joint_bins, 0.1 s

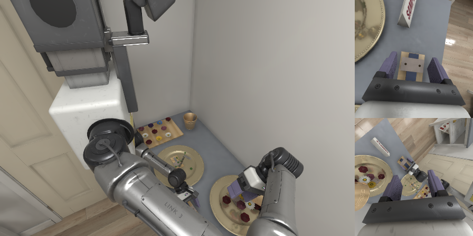R joints 94 58 -103 103 -65 105 -38, 413 -332 409, -58 2 -82, -81 11 58, 60. L joints -2 -9 -49 80 14 -44 150, 296 -217 59, 24 -68 -69, -94 -34 0, 72. Torso joints 671. Base. Camera 151 -542 975, 17 73 -66, 97 -23 0

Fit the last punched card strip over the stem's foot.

128 128 128 128 128 128 128 164 128 128 128 127 128 129 128 194 128 128 128 128
